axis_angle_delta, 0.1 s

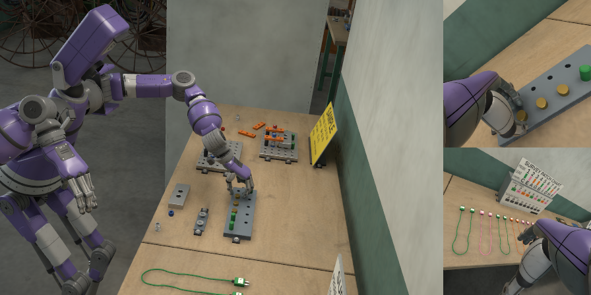R 375 -407 318, 0 0 -100, 92 -38 0, 96, tips 15 -12 123, 21 106 124, 4 106 125, -13 107 122. L 645 155 42, -1 0 -100, -98 -17 1, 30, tips 15 -24 124, 24 -69 126, 6 -70 125, -10 -40 66. Base. Camera 939 -1139 954, -24 84 -48, 95 31 7

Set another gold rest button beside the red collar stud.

right position: 0.0 0.0 0.0; thumb: 0.0 0.0 0.0
left position: 0.0 0.0 -0.7; rotation: -0.05 -1.00 0.00 0.2; gripper: 3.0; thumb: 0.0 0.0 0.0; index: 0.0 0.0 0.0; middle: 0.0 0.1 0.0; ring: 0.0 0.0 0.0
base: 0.0 0.0 0.0
